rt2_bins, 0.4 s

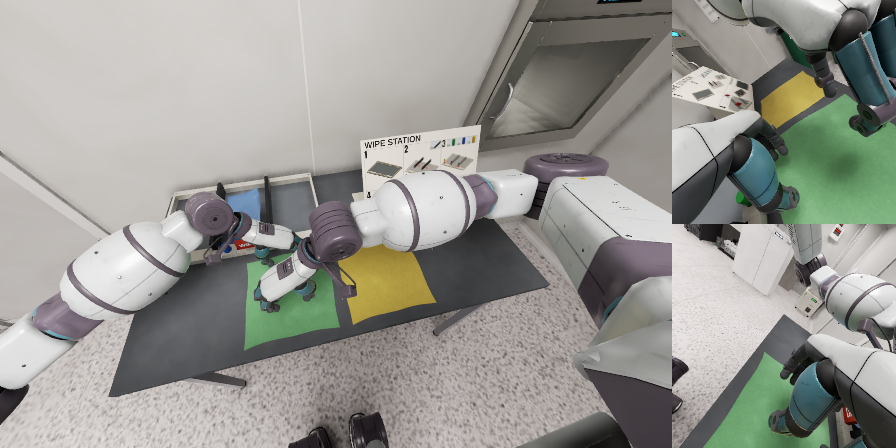R 402 37 101, 3 0 -100, 2 100 0, 56, tips 21 19 153, 30 96 154, 6 96 154. L 546 47 56, 2 -1 -100, 3 100 -1, 56, tips 21 -20 154, 30 -96 155, 6 -97 154. Base. Head -15 52. Camera 185 -19 644, 60 -16 -78, -26 -97 0

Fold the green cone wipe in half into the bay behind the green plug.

0 112 137 94 129 133 126 134 128 128 128 128 128 128 128 128 128 128 128 128 128 128 128 134 128 128 128 128 128 128 128 128 128 128 128 128 128 128
